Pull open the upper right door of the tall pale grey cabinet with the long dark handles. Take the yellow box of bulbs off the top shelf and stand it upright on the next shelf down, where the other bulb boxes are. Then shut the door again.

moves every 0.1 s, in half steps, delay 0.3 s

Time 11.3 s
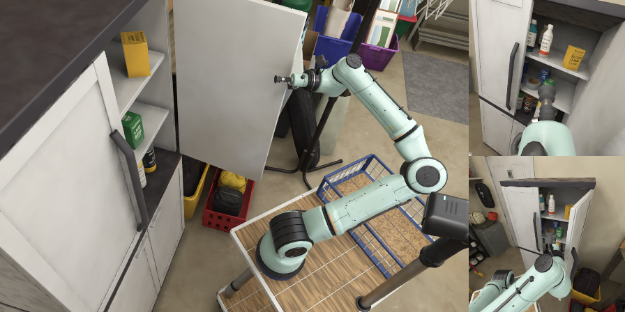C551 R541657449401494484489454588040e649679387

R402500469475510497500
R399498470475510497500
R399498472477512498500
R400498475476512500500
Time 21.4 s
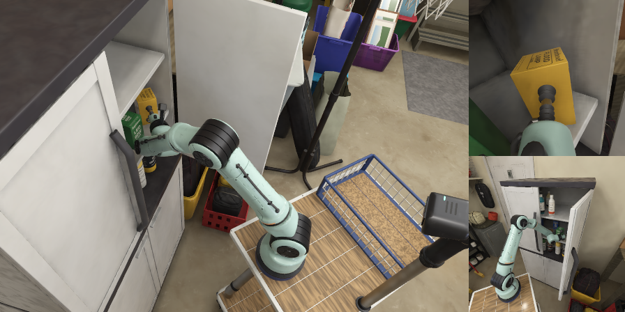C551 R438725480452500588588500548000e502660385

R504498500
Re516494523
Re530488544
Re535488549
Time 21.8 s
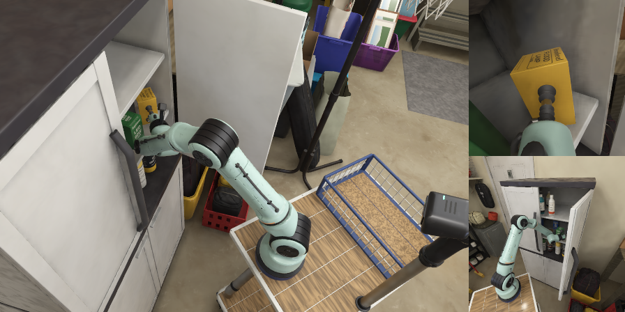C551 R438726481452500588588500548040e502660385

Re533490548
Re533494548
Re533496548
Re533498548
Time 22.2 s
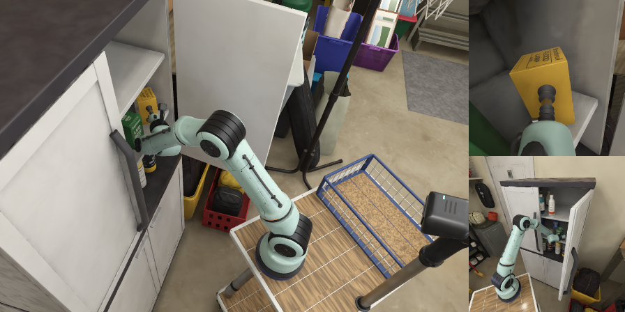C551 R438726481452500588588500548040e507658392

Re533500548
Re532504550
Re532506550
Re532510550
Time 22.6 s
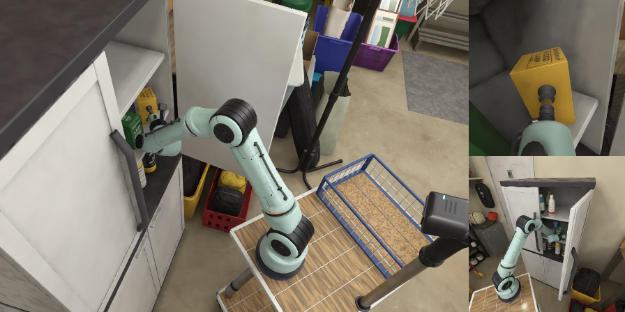C551 R438726481452500588588500548040e514657403

Re533512552
Re535516553
Re534520555
Re534524555
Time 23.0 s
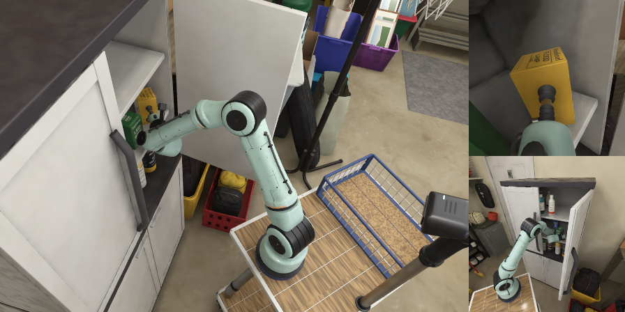C551 R438726481452500588588500548040e522658413

Re535528558
Re536534560
R503498499e536540560
Re536546562
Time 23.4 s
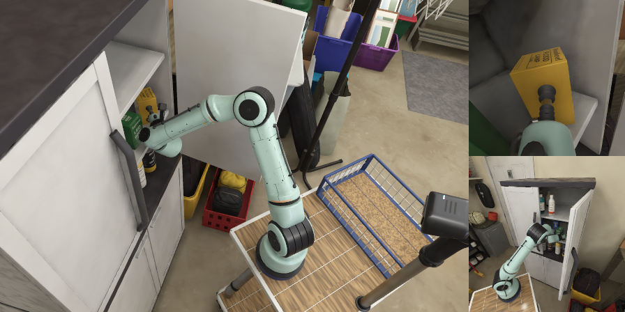C551 R438726480452500588588500548040e529662425

Re534552561
Re534558561
Re533564559
Re531572558
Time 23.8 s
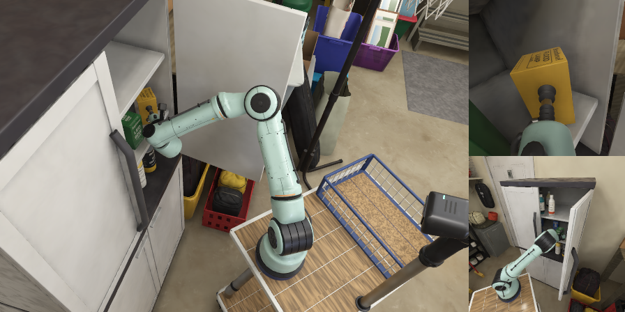C551 R438726480452500588588500548040e537671439

Re528578554
Re525584551
Re521588547
Re517592540
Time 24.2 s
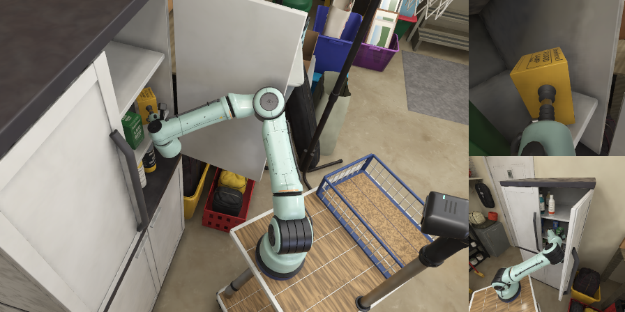C551 R438726480452501588588500548040e545685452

R503496497e513588534
R511494490498498499500e511550518
R519488478496498498500e515508505
R533474466495496496500
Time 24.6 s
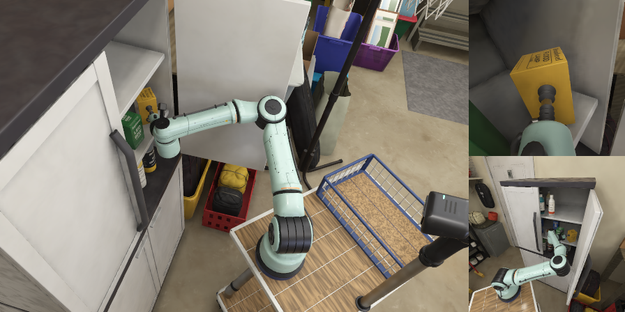C551 R438726480452501588588500548040e549704462

R543462462494494495500
R555442461494490493500
R563428463495488491500
R568420467495486491500
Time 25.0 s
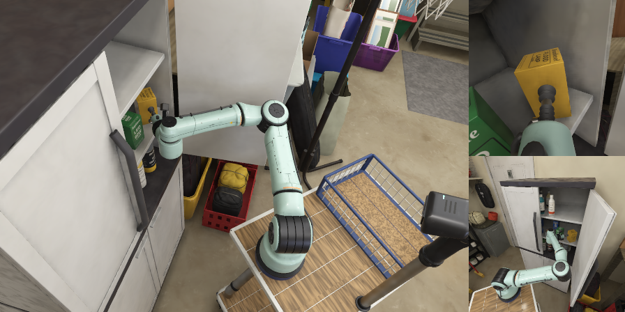C551 R442723476450504587587499550040e554709464

R568418471496484489500e590460481
R569418474498484490500
R570420477499482493500
R576422477501482494500
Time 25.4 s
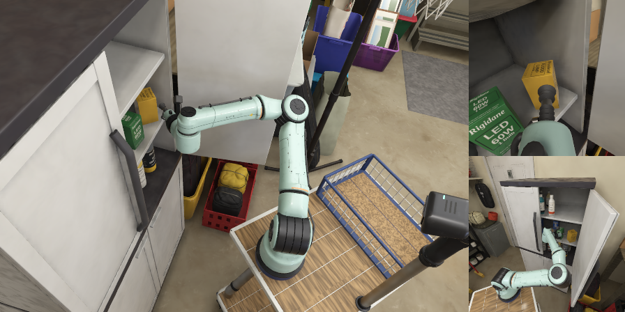C551 R455708468443511582582496557040e569698461

R580424479500482496500
R582428480500480496500e596510473
R585430481500480496500e592522476
R587434482501480498500
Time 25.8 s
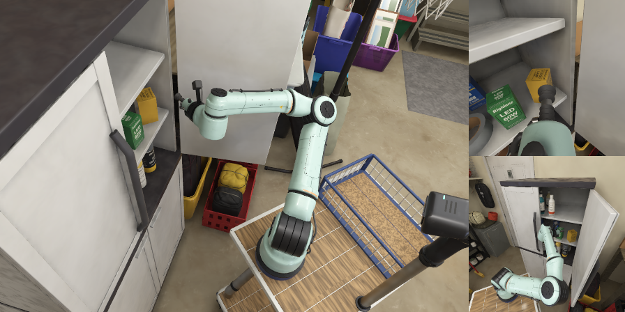C551 R470691462434515574573492567040e590691455

R589436483501480498500e574550487
R592442486501480498500e562562493
R594446490503478499500e559562491
R597450489503478499500e552562491
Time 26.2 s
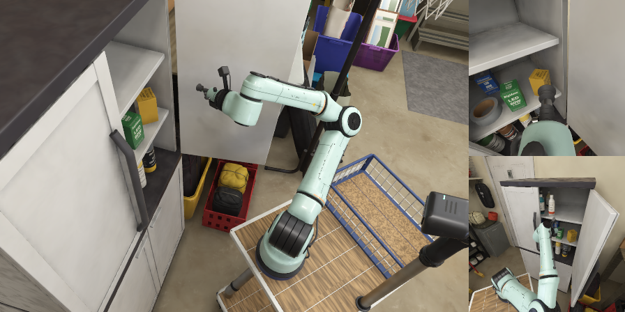C551 R489676458424518563562490577040e611695449

R596456491502480501500e556550479
R570472496502486501500e546528475
R531488499e521512488
R504498500500498500500e503504499
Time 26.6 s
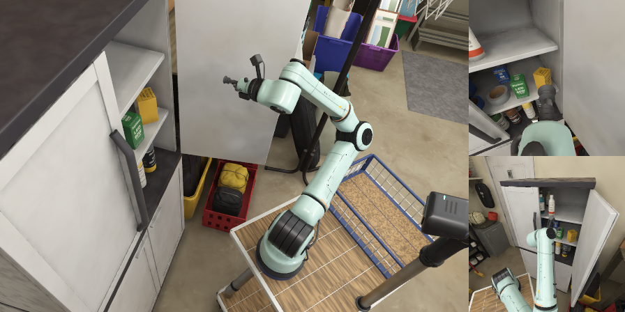C551 R509664454416518551549487586040e624708446

hold
hold
hold
hold
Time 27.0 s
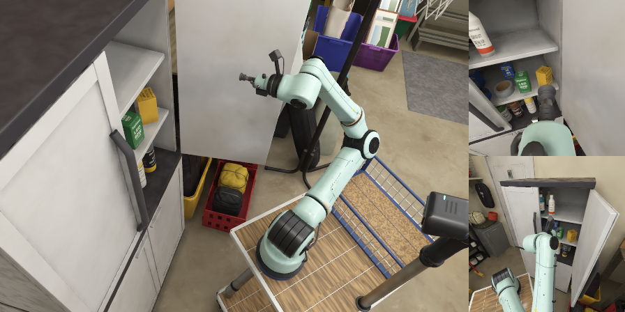C551 R518660454413517545544487589040e631711443

hold
R502500496
hold
R501498498
R501498498
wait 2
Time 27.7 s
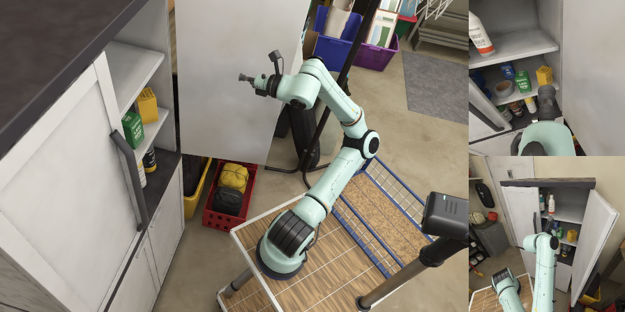C551 R518660454412517545543487589040e631711443

R498498499
R487500499498500499500
R471502500e492478499
R458504501498500499500e488466497
R446508502e480456495
R433512503498500499500e474446495
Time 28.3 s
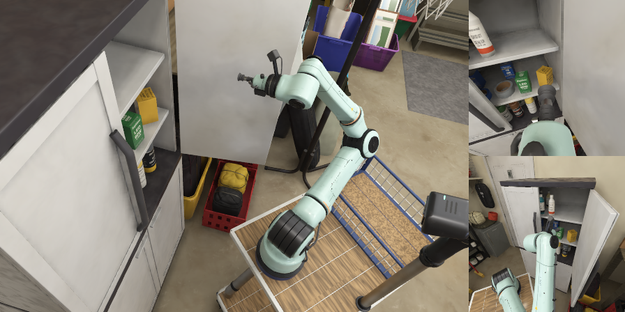C551 R516660454413518545543487589040e630710443

R422516502496500498500e466438493
R416522502497500497500e461430489
R411530502499500497500e455424484
R411536504499500497500e451420478
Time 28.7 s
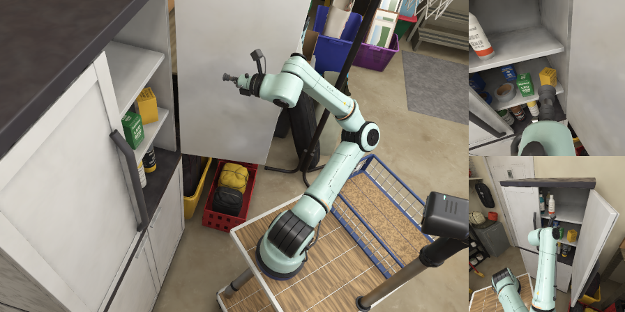C551 R504662454413519545543488589040e625700442

R414542505499500497500e445416471
R419546510500502496500e441416465
R427548511502502496500e436416458
R435548512502500496500e434418451
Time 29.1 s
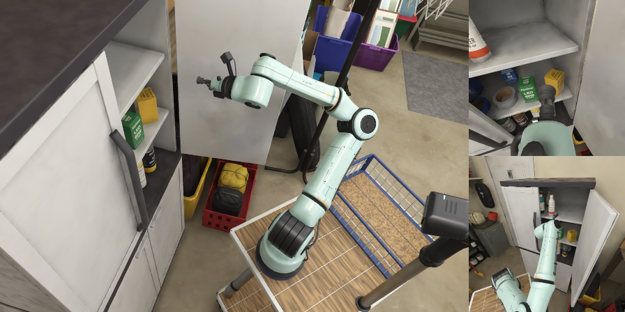C551 R486668455413522544543489590040e615683439

R447546516502500495500e433422444
R460542521504500495500e432426437
R472536523504500495500e435432431
R484528521504500495500e436438427
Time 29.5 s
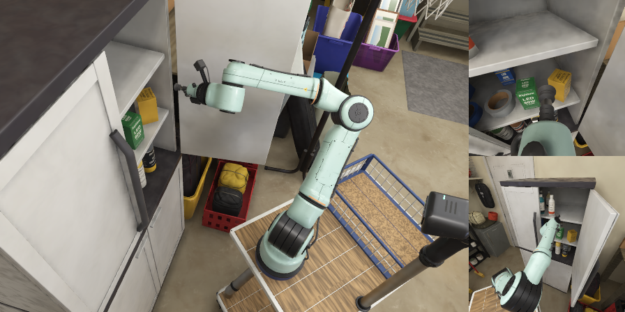C551 R466680458414525545543487589040e601665430

R495518522505500494500e440446425
R502508521505500494500e442452424
R509498519502500495500
R513492515503500493500
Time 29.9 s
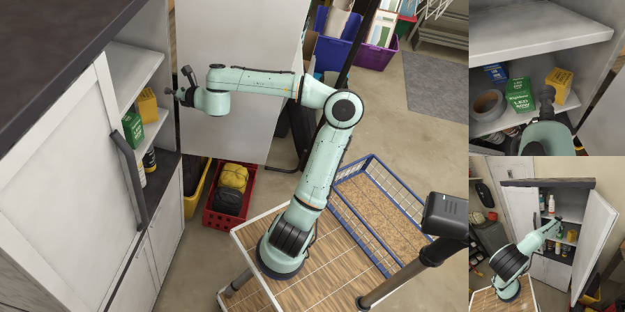C551 R459689464415526546542482589040e586650416

R518486513505500494500
R520482509504500495500
R521482507502502496500
R519482502502500496500
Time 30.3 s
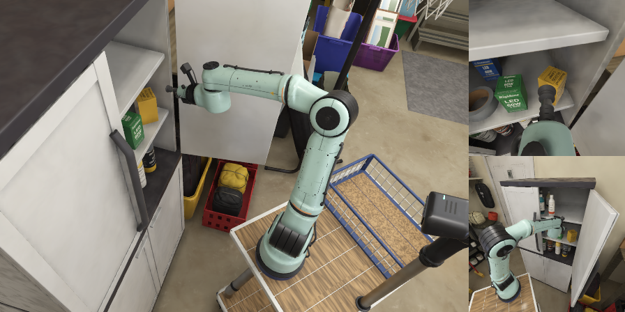C551 R460690468416529546541478588040e573641399

R517482501502500496500
R514486502
R507490499
hold
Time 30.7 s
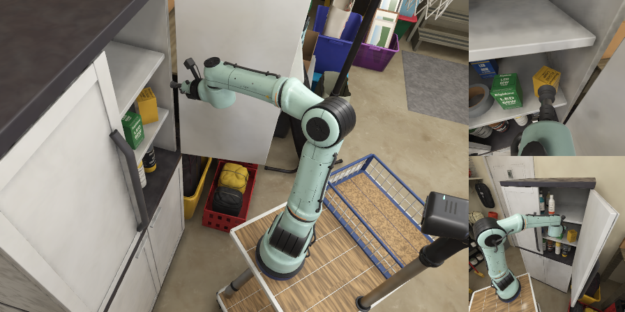C551 R464686470417531547540474588040e568637388

hold
hold
Re494500495
R503498499501500498500
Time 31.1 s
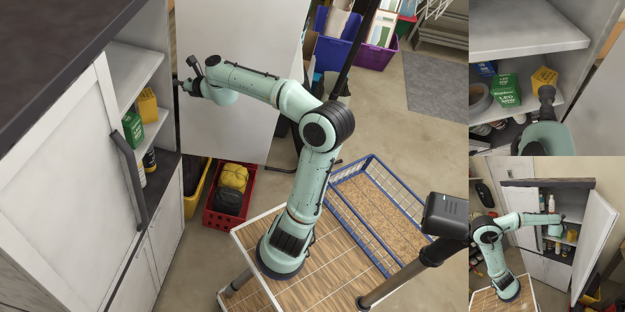C551 R465684470418532547540474588040e566636384

R502500496503500497500
R501500494504498495500
R500500491504496495500
R499500488505496494500
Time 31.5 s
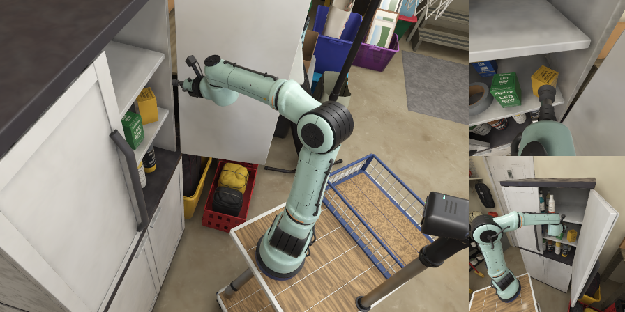C551 R465684470418532547540473588040e565636383

R499500487509496491500e485498480
R498498484509494489500e483498475
R499496482509494489500e487498476
R500494480511494490500e490498474
